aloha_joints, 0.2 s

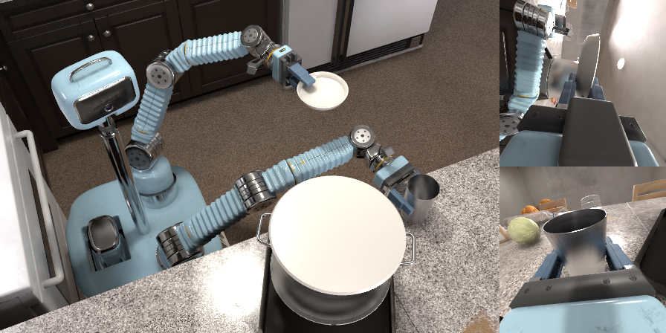R joints -7 36 -6 47 -98 76 -98, 662 -490 990, 26 -96 -10, -97 -26 -1, 75. L joints -37 22 1 59 50 45 30, 496 -148 1156, 27 -96 0, 0 0 100, 27. Torso joints 253. Camera -6 -1071 2223, 20 56 -81, 93 -37 -3
[-0.644, 0.386, 0.018, 1.025, 0.878, 0.789, 0.525, 0.29, -0.129, 0.637, -0.110, 0.817, -1.719, 1.330, -1.718, 0.80, 0.253]

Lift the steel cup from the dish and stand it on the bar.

[-0.643, 0.385, 0.019, 1.026, 0.880, 0.787, 0.521, 0.26, -0.129, 0.639, -0.111, 0.816, -1.718, 1.331, -1.717, 0.97, 0.253]
